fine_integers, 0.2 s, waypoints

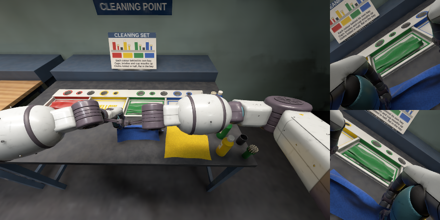R 583 58 107, 0 0 -100, 100 -2 0, 0, tips 22 52 151, 30 72 154, 6 70 154. L 587 241 109, -1 0 -100, -100 0 1, 0, tips 22 -55 151, 30 -67 154, 6 -67 154. Base. Head 0 46. Camera 202 0 632, 70 0 -72, 0 -100 0
58326,5823,10659,22379,22043,64,0,2236,5171,15079,3004,7198,15390,578,6995,15362,58670,24133,10911,22169,-22222,-75,0,2202,-5481,15115,2975,-6726,15378,596,-6654,15361,0,0,0,-8,7986

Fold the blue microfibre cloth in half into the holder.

58325,5822,11559,22371,22046,54,0,2322,6480,14568,2937,6052,14954,657,6625,15191,58668,24133,11910,22166,-22213,-81,0,2377,-6871,14581,2937,-5551,14890,591,-6183,15076,-5,8,0,9,7986
